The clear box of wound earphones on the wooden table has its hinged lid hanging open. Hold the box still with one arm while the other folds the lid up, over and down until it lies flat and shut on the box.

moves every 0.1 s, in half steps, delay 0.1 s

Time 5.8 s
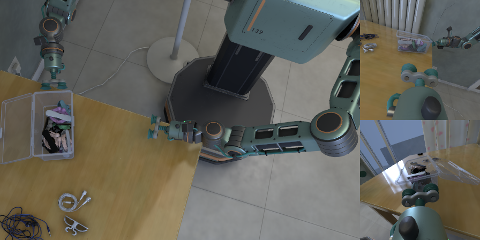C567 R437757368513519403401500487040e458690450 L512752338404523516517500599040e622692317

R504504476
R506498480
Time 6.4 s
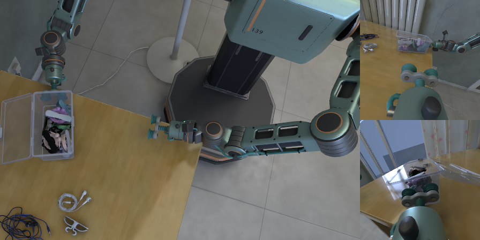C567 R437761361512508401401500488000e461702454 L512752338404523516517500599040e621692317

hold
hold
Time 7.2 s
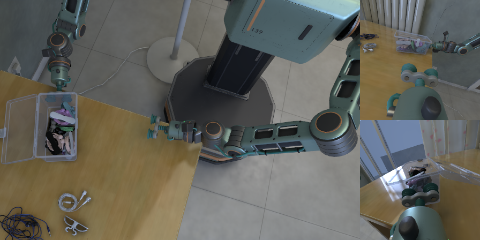C567 R442761359507508401400500493000e460699453 L512752338404523516517500599040e621692317

R596500481500514500500
R602502481500514500500
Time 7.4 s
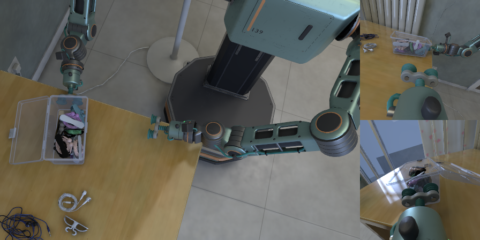C567 R452762357501508400400500499000e460698453 L512752338404523516517500599040e621692317

R604502479500514500500
R596504481500512500500
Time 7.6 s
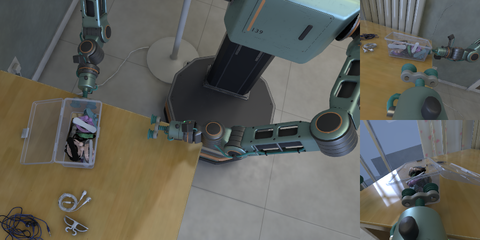C567 R463762355494508401400500506000e461701455 L512752338404523516517500599040e621692317

R580504485500510500500
R562504487502508500500
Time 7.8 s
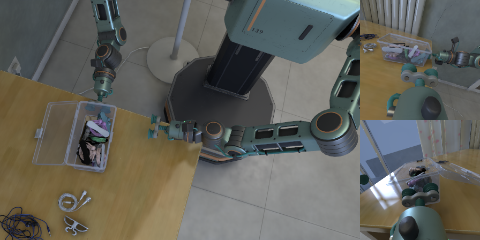C567 R473762353488508401401500512000e463708457 L512752338404523516517500599040e621692317

R544504491500506500500
R526504494
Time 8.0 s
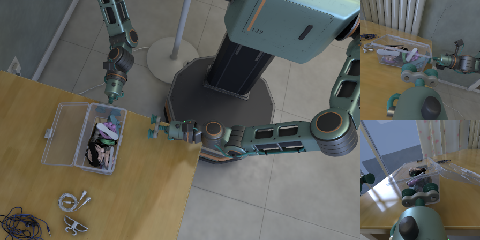C567 R480761351484509402401500516000e466714459 L512752338404523516517500599040e621692317

R512504498
hold
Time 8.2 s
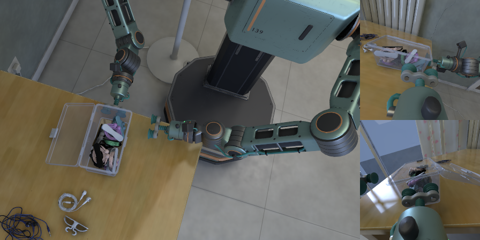C567 R483761351482508402402500518000e467718460 L512752338404523516517500599040e621692317

hold
L486514506502500506500
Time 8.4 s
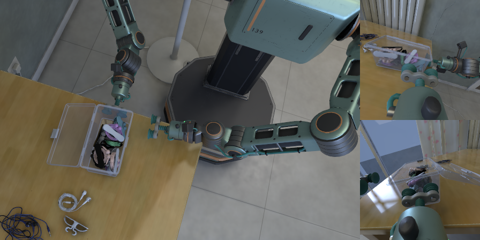C567 R484761351483508402402500517000e468718460 L512752338404523516517500599040e621692317

L470528512502500510500
L460534517502500512500
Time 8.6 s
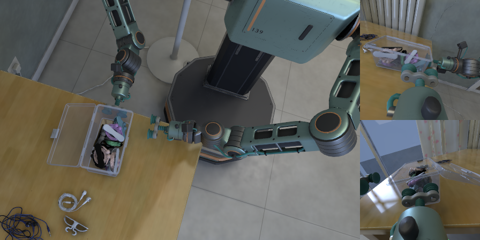C567 R484761351483508402402500517000e468718460 L511753338404521517517500599040e621694318

L458534519502500514460
L460528519502500514500
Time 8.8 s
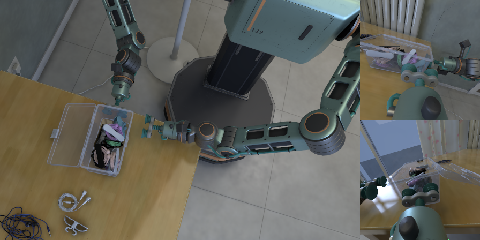C567 R484761351483508402402500517000e468718460 L506757340403516517517500599040e617701321

L464520514502500510500
L470510508
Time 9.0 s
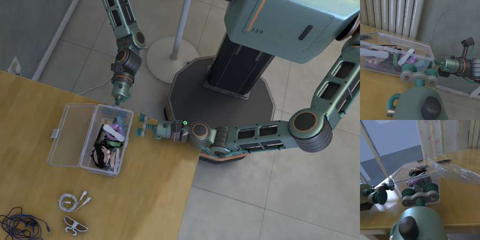C567 R484761351483508402402500517000e468718460 L502760342402511517518500598040e614709325

L476504506
L484500502
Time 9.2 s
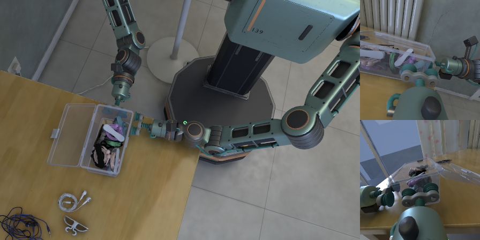C567 R484761351483508402402500517000e468718460 L498761343402509518518500598000e612712328

L490498502
L494498500
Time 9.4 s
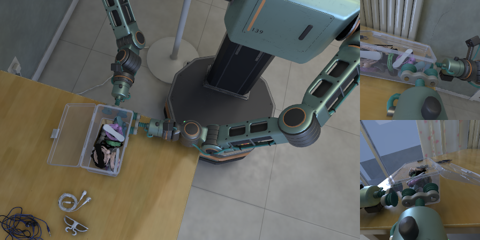C567 R484761351483508402402500517000e467718460 L497762344402509518518500598000e611713329

R500504500502500502500
hold
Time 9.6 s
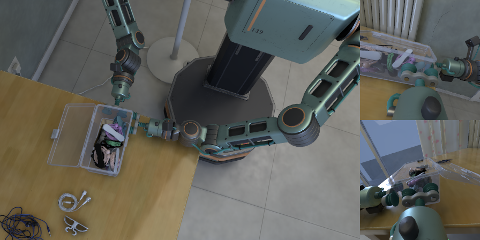C567 R484761351483508402401501517000e467718460 L496762344402508518518500598000e610714330

hold
R500504500502500502530
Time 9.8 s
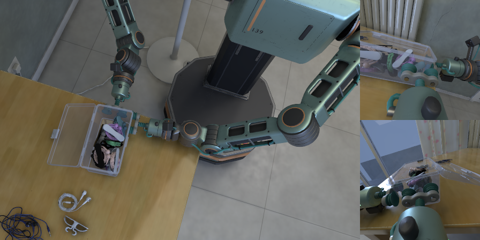C567 R484761351483508402401501517000e467718460 L496762344402508517518500598000e610714330

hold
L496498500
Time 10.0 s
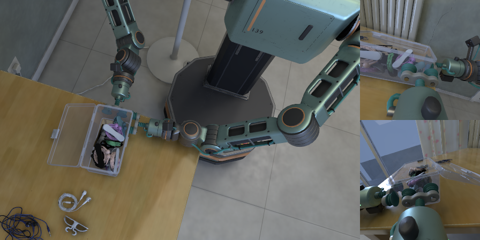C567 R484761351483508402401501517000e467718460 L496762344402508517517500598000e610714330

hold
hold
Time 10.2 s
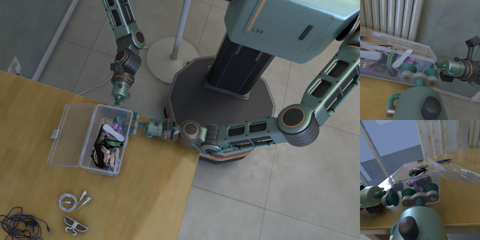C567 R484762351483509402401501517040e467718460 L496761344402508517517500598000e610714330

hold
R498500510
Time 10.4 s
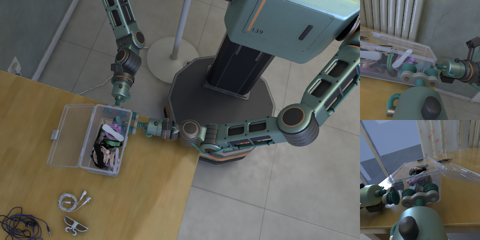C567 R484762351483509402401500517040e467718460 L496761344402508517517500599000e610713330

R502500526502498500500
R499502538508490500500
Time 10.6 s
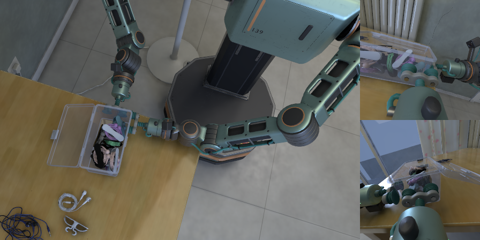C567 R484762352483509402401500517040e467717460 L496761344402508517517500599000e610713330

R487504544516482500500
R474504536520476500500
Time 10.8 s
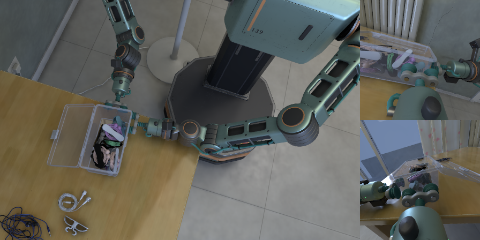C567 R484762355485510402401500516040e465711460 L496761344402508517517500599000e610713330

R470504524522472500500
R468504518524472502500
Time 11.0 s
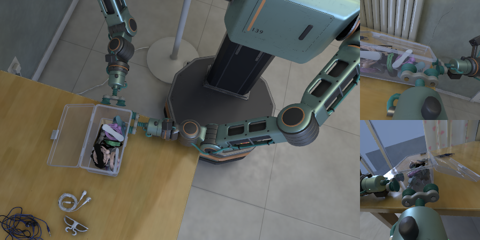C567 R481762361495519402400499505040e460697454 L496761344402508517517500599000e610713330

R466504516526472502500
R466506510524472502500
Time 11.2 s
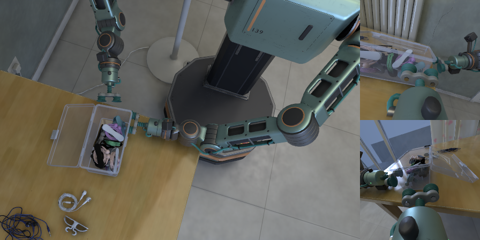C567 R478763363506528404400499494040e457685446 L496761344402508517517500599000e610713330

R468510504524474504500
R470514498524474506500e503456462
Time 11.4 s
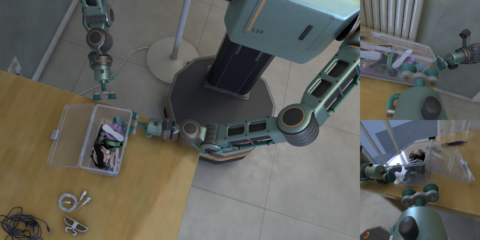C567 R474763364516536408401499483040e457676438 L496761344402508517517500599000e610713330

R472516494524472508500
R474516486522474508500
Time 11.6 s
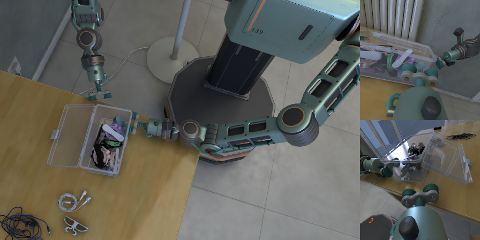C567 R471765364524545414404499473040e457671434 L496761344402508517517500599000e610713330

R480516474518480506500
R488514468512486504500
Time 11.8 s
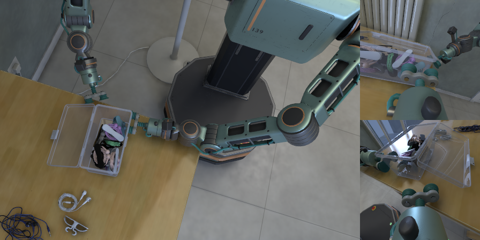C567 R468767363531552421407499463040e457668430 L496761344402508517517500599000e610713330

R496506466506494502500
R494492470502496500500
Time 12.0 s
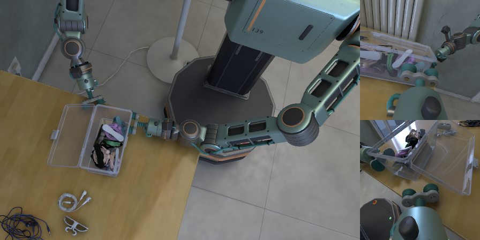C567 R467769359535557425409500458040e457668427 L496761344402508517517500599000e610713330

R482476478498492500500
R468464486494484498500
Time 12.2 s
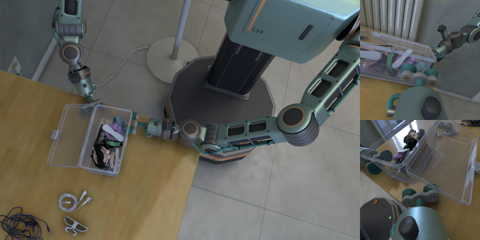C567 R466768356536557426410500456040e458668425 L496761344402508517517500599000e610713330

R456456493490478496500
R454448497488474492500
